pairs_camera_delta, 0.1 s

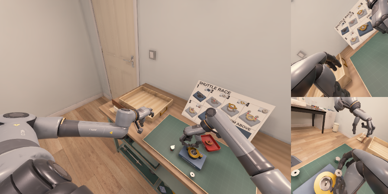R 238 271 615, -9 95 30, -93 -19 32, 9, tips 17 27 108, 25 61 109, 6 44 68, -13 41 60. L 8 143 692, 13 59 80, -64 67 -38, 69, tips 16 -4 124, 27 -89 125, 6 -89 125, -13 -40 67. Camera 1440, 0 -82 -57

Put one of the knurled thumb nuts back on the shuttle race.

R: position x=+1 y=-11 z=-4 rotation rx=+1.5 ry=+0.1 rz=-0.6 grip=+5 thumb thumb_x=+0 thumb_y=-5 thumb_z=+0 index index_x=+1 index_y=+6 index_z=+0 middle middle_x=+0 middle_y=+0 middle_z=+2 ring ring_x=+0 ring_y=-1 ring_z=+1 | L: position x=+0 y=+0 z=+0 grip=+1 thumb thumb_x=+0 thumb_y=+0 thumb_z=+0 index index_x=+0 index_y=+0 index_z=+0 middle middle_x=+0 middle_y=+0 middle_z=+0 ring ring_x=+0 ring_y=+0 ring_z=+0
